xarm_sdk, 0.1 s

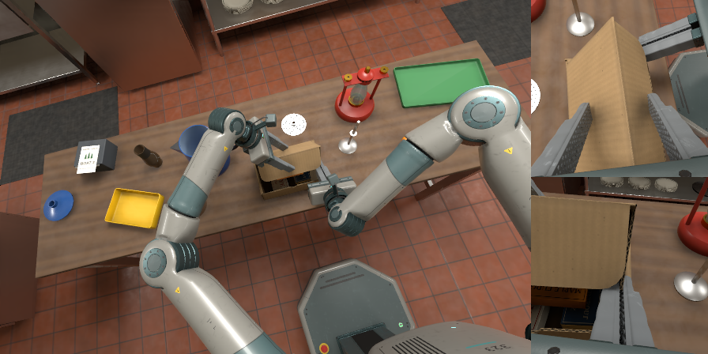R 618 39 110, 81 -7 -58, -12 -99 -4, 2. L 651 138 174, -15 -50 -85, -99 6 13, 70. Base. Camera 347 213 911, 34 1 -94, -28 -95 -11
right.set_servo_cartesian([618.2, 39.4, 109.8, -175.8, -54.8, -10.1])
right.set_gripper_position(15)
left.set_servo_cartesian([651.0, 137.9, 174.0, 171.0, -30.1, -88.8])
left.set_gripper_position(465)
base.move(0.0, 0.0, 0.0)

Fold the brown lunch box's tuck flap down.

right.set_servo_cartesian([618.1, 39.5, 109.7, -175.9, -54.7, -10.1])
right.set_gripper_position(0)
left.set_servo_cartesian([658.7, 137.2, 165.0, 168.1, -29.6, -87.3])
left.set_gripper_position(462)
